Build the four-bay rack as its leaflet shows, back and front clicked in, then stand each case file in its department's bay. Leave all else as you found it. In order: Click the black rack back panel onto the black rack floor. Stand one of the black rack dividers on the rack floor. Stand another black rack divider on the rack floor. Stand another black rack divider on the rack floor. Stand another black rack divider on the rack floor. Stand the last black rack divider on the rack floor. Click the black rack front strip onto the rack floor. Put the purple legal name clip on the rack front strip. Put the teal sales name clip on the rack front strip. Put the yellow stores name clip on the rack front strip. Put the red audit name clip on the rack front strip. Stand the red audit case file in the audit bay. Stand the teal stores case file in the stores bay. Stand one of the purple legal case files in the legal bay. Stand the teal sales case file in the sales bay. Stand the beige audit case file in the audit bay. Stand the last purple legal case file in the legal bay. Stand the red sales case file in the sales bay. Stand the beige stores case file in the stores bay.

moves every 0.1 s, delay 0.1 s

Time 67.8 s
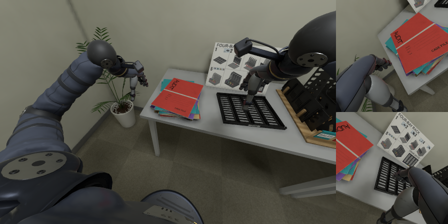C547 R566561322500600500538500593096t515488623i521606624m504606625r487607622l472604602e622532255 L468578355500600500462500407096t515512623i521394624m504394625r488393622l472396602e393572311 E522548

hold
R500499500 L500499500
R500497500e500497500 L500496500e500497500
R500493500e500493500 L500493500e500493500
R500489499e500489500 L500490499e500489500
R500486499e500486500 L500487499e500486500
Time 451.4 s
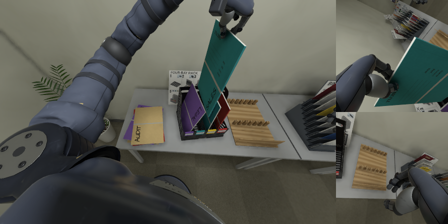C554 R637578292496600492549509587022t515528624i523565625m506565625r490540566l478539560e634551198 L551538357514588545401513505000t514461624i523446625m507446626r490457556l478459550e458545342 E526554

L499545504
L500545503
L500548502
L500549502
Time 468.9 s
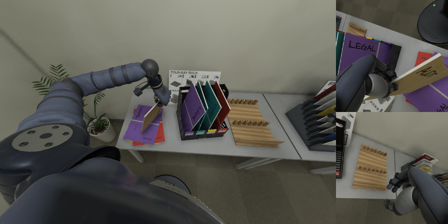C554 R637577292496600492549509587022t515528624i523565625m506565625r490540566l478539560e635551197 L487616352473591530417462541000t514463625i523448625m505446624r490457556l478458551e408570326 E526554

L523441507498487490500
L531443502499489492500
L533444500499489493500t505470486e525485518
L532444499499489493500
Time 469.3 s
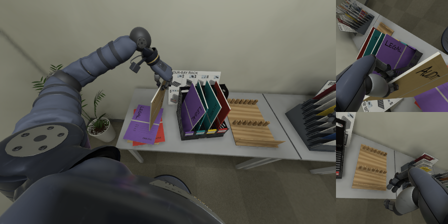C554 R637578292496600492549509587022t515528624i523565625m506565625r490540566l478539560e634551197 L494591356485597520405480523000t514462625i524448625m505446624r490457556l478458551e410565329 E526554

L531444500500489493500
L531444500500490493500
L532444500500490493500
L533444499500489493500
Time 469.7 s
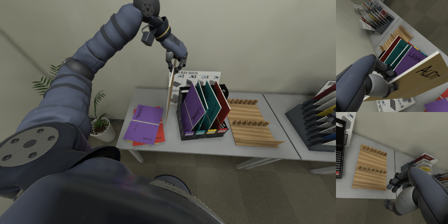C554 R637578292496600492549509587022t515528624i523565625m506565625r490540566l478539560e635551197 L509567356492598517401491507000t514462625i524448625m505446624r490457556l478458551e424557337 E526554

L533444499500489493500t504471487i496513495
L536446499500490493500e536470507
L540450499500492493500e538468504
L546458500500494494500e542471501
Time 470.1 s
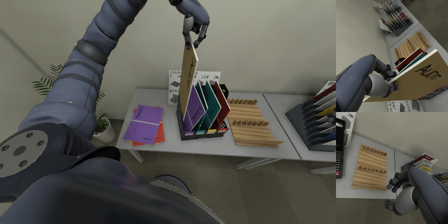C554 R637578292496600492549509587022t515528624i523565625m506565625r490540566l478539560e634551197 L524543355500599516400501491000t514462625i524447626m505446625r490457556l478458551e439545341 E526554

L553467501500495494500e547474498
L559478501500498495500e550479495
L563487501e552483491
L564494502501502498500e553486487
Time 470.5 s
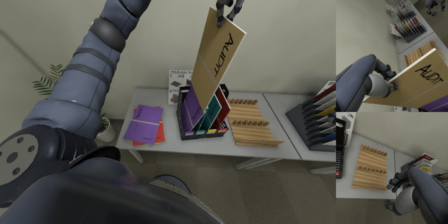C554 R637577292496600492549509587022t515528624i523565625m506565625r490540566l478539560e634551198 L547528355507599515402509484000t514462625i523447626m505446625r490457556l478458551e460533340 E526554

L564498502501503498500e552488482
L561501502501504498500e552488478
L556501502501504498500e549487474
L545501501501503498500e539485474
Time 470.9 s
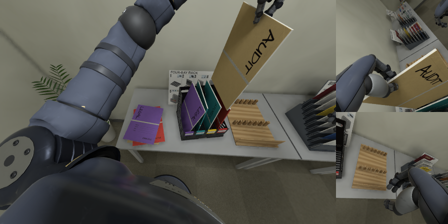C554 R637578292496600492549509587022t515528624i523565625m506565625r490540566l478539560e634551197 L575526356509599514401511488000t514462625i523447626m505446625r490457556l478458551e484526332 E526554

L532501501e527484477
L515499502502501498500e513491488
Le503498498
L498500502
